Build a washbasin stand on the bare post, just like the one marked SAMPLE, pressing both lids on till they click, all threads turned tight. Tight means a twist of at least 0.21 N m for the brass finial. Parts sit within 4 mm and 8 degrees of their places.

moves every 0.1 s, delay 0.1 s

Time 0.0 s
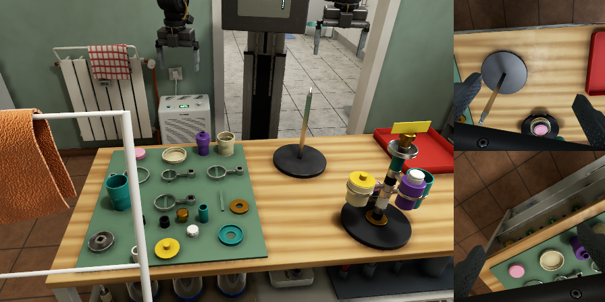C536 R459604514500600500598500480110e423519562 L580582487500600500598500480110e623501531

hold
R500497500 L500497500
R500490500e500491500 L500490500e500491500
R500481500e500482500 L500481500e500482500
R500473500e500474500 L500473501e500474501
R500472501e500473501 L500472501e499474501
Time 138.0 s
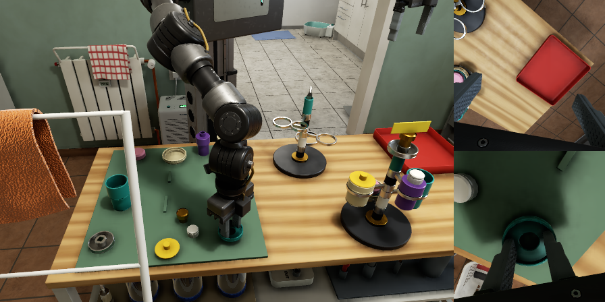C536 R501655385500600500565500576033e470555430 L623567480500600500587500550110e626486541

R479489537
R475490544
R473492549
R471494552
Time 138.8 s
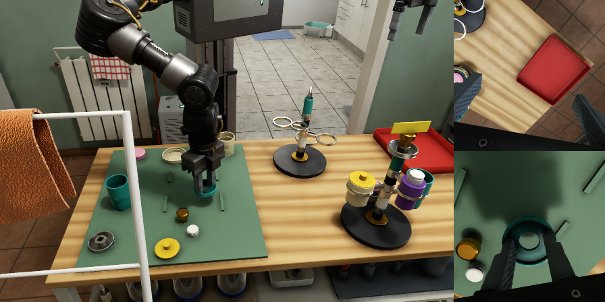C536 R483649417500600499565500576033e433546427 L622567480500600500587500550110e626486541

R471500552
R471501552
R471501551
R471502551e479505507
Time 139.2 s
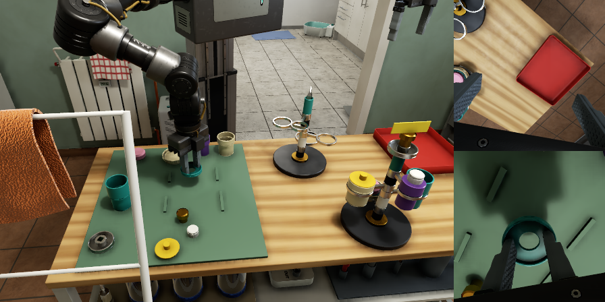C536 R474648434500600500566500576033e421546430 L623567480500600500587500550110e626486541

R472503550
R476504545
R479505538
R484507529
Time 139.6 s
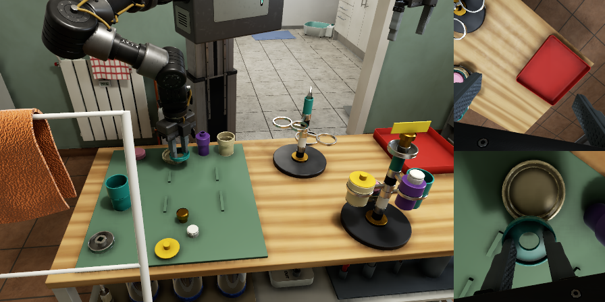C536 R462649456500600500565500576033e414549433 L623567480500600500587500550110e625486541

R488508520
R494505511
R498502504
hold
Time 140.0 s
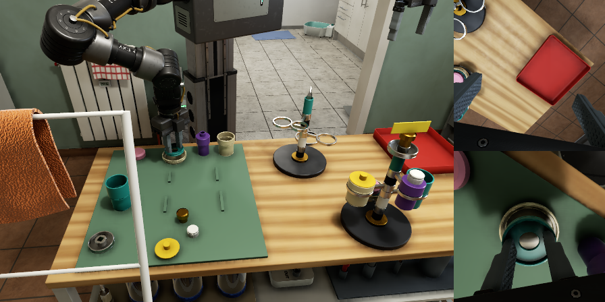C536 R457652464500600500566500576033e411553434 L622567480500600500587500550110e625486541

R500500500
hold
R500502500
R499506500
R499510500
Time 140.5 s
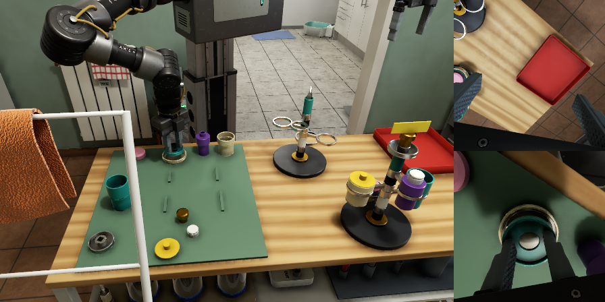C536 R457652465500600500565500576033e411554434 L623567480500600500587500550110e625486541

R499513500
R500514499
R500512500
R501508500
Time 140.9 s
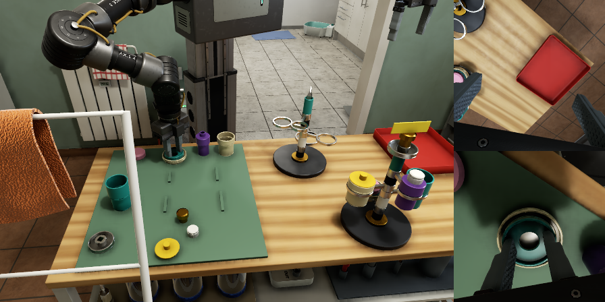C536 R456657465500600500565500576033e411557435 L623567480500600500587500550110e625486541

hold
hold
hold
R500500500500500500490
hold
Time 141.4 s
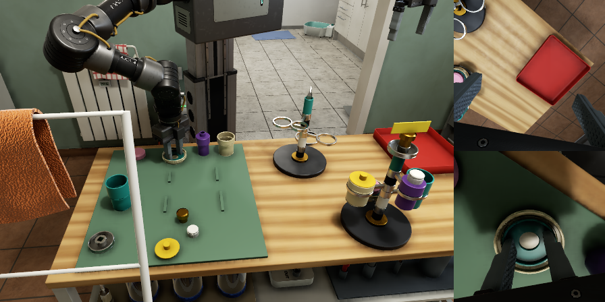C536 R457659465500600500565500576033e411558435 L623567480500600500587500550110e625486541

hold
hold
R499496500
R499488500500501500500e500490498
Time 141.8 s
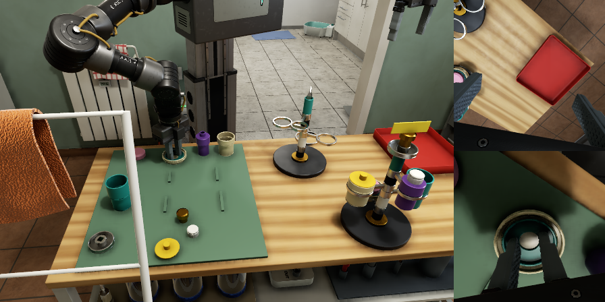C536 R457659464500600500565500576023e411558435 L623567480500600500587500550110e625486541

R494481499501503501500e497482498
R487479496502505502500e489479502
R476480494503507504540e475481508
R465481494504508504540e463481517
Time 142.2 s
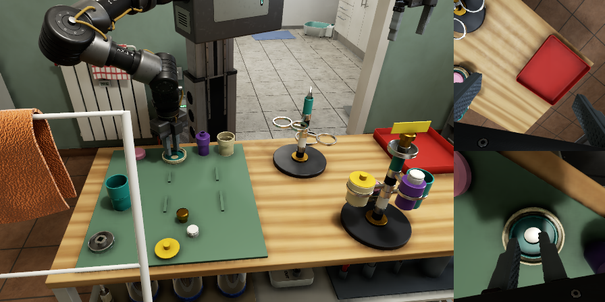C536 R454653464499600501568500573023e409553435 L623567480500600500587500550110e625486541

R456484497505509505540
R452488502505510505540
R454493507505510505528e456496531
R461497510504509504500
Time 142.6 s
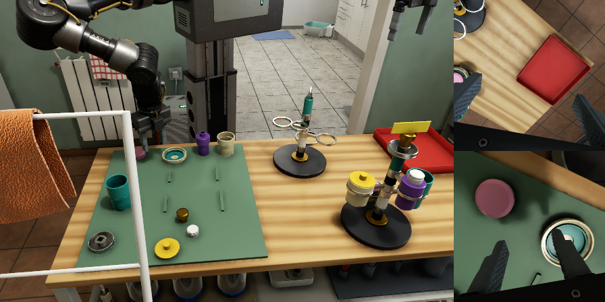C536 R439647463494599508576500565060e393546443 L622567480500600500587500550110e626486541

R469502511503507503500
R478507509503505502500
R487508506502503502500
hold
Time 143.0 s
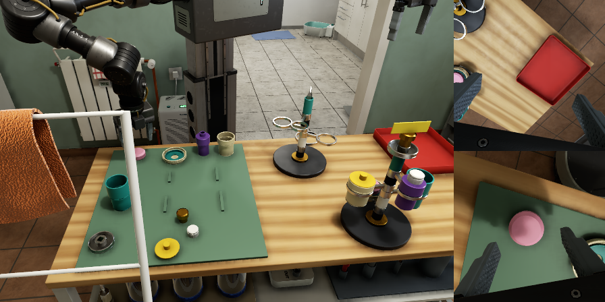C536 R428646466491599513582500558073e382546453 L622567480500600500587500550110e626486541

hold
hold
hold
hold
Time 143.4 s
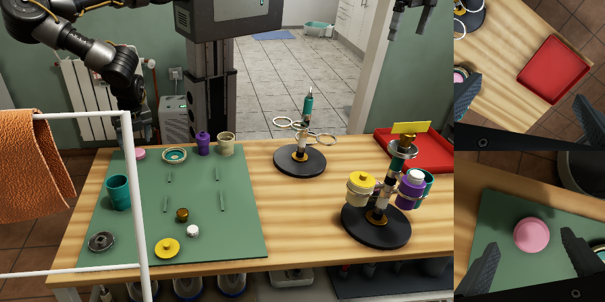C536 R425648467490598514583500556073e382547453 L623567480500600500587500550110e626486541

hold
R500508500
R501515500500500499500
R501520500
R501518500
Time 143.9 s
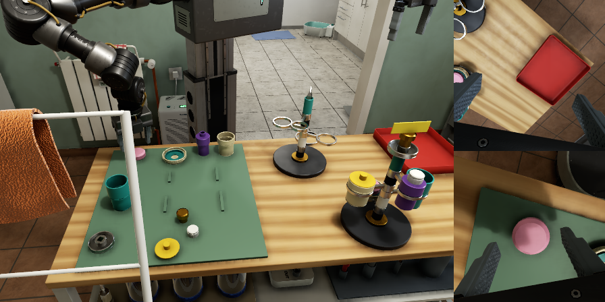C536 R425651467490598514583500556073e382548452 L623567480500600500587500550110e626486541

R500514500
R500509501
R500504501
hold
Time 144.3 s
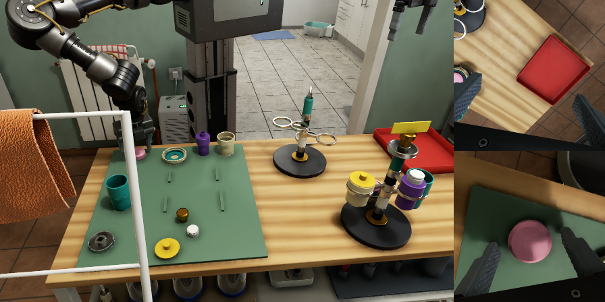C536 R426657467491599514583500556073e384550451 L622567480500600500587500550110e626486541

hold
R500500500500500500460
R500500500500500500460
R500500500500500500460
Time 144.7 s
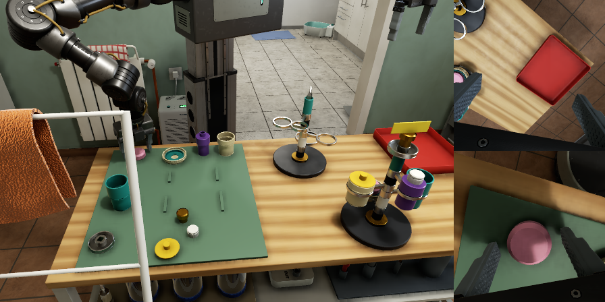C536 R426657467491599514583500556068e384551451 L623567480500600500587500550110e626486541

R500500500500500500460
R500500500500500500490
R500500500500500500490
R500500500500500500490
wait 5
R500490500
R503481500
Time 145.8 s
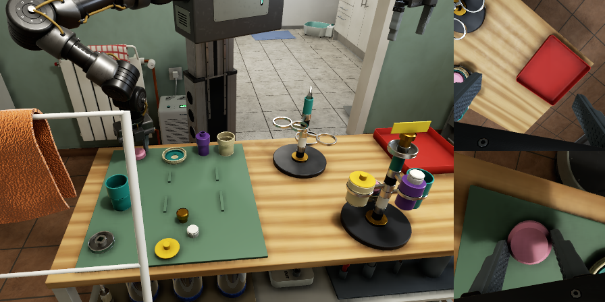C536 R426657467491599514583500556050e384551451 L623567480500600500587500550110e626486541

R513477499
R526480498
R541486497
R550491497
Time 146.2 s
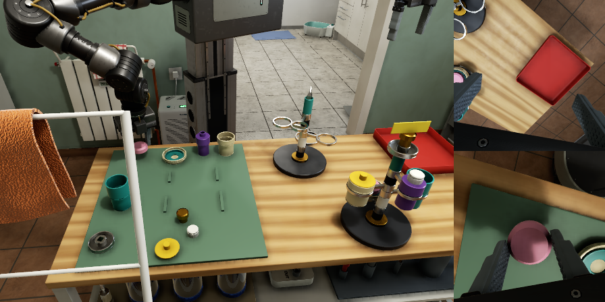C536 R430650467491599514583500556050e386548450 L622567480500600500587500550110e626486541

R553497497
R549500497
R539504498
R527505499
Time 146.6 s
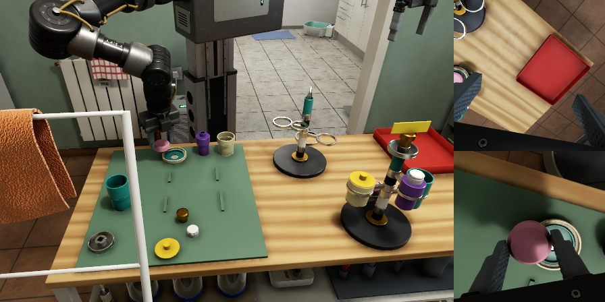C536 R449648465490599514583500556050e406551437 L623567479500600500587500550110e626486541

R514504500
R506502500
R501500500
hold
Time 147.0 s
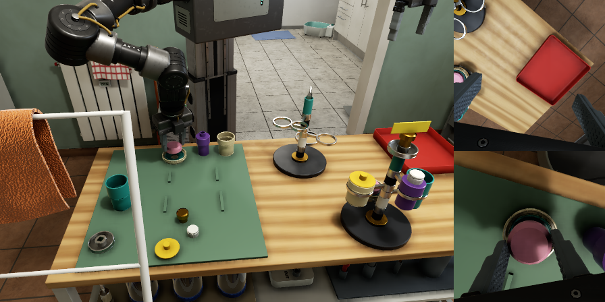C536 R456649465491599514583500556050e414553433 L623567480500600500587500550110e626486541

hold
hold
R499503500
R499507500
R499511500
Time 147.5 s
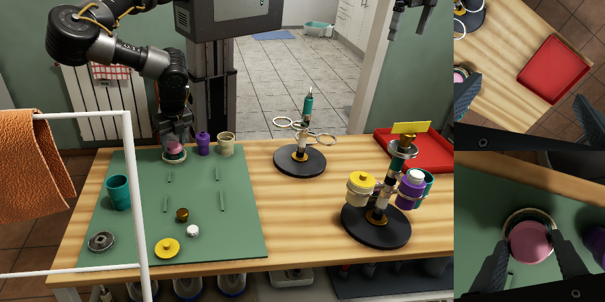C536 R456650465491599514583500556050e414553433 L623567480500600500587500550110e626486541

R500513500
R500512500
R500509500
R500505500
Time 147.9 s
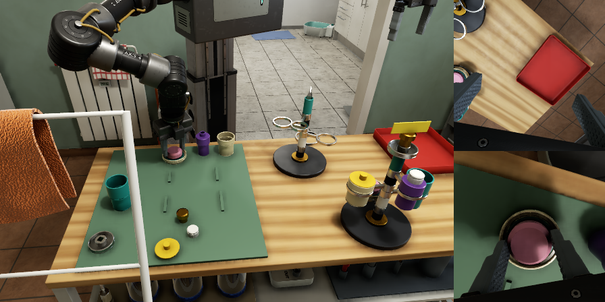C536 R456655465491599514583500556050e414556434 L623567480500600500587500550110e626486541

hold
hold
R500500500500501500513
hold
hold
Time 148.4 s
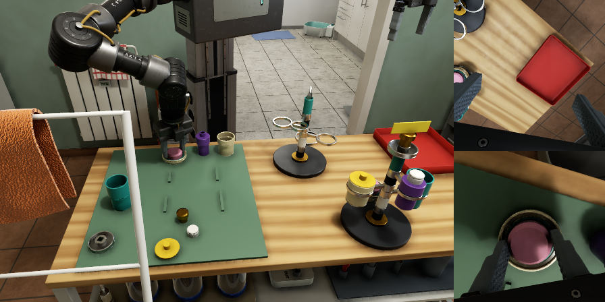C536 R456655465491599514583500556050e414557434 L623567480500600500587500550110e626486541

hold
R500498500500500500533
R500490500
R500482500
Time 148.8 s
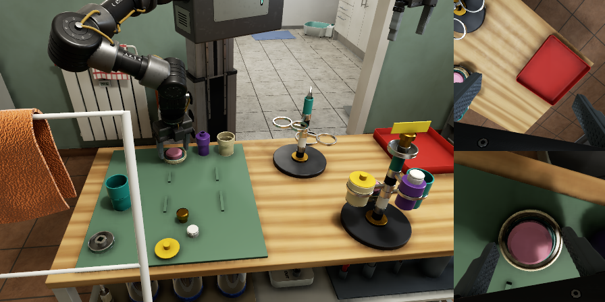C536 R456655465491599514583500555084e414557434 L623567480500600500587500550110e626486541

R500482500498500499500e499486498
R500487500e500490499
R500494500498500499500
hold
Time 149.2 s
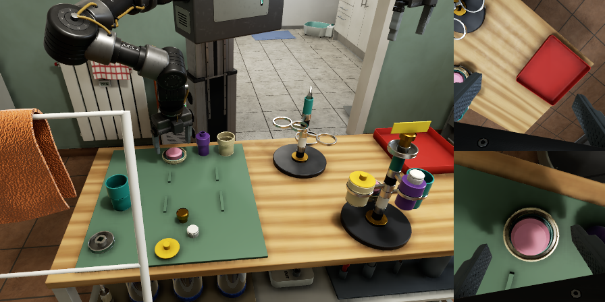C536 R456649465492599512583500555096e413553433 L623567480500600500587500550110e625486541

R500500500
hold
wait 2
R500507500
R501515500
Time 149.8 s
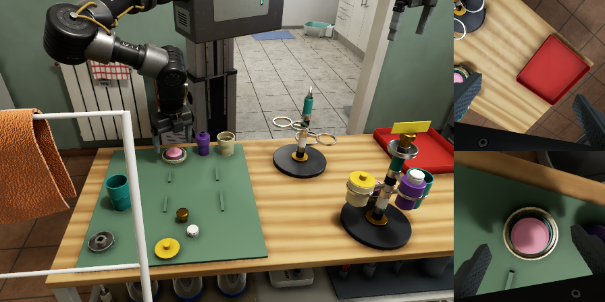C536 R456649465492599512583500555096e413552434 L623567480500600500587500550110e626486541

R500520501
R500519501
R500514500
R501509500
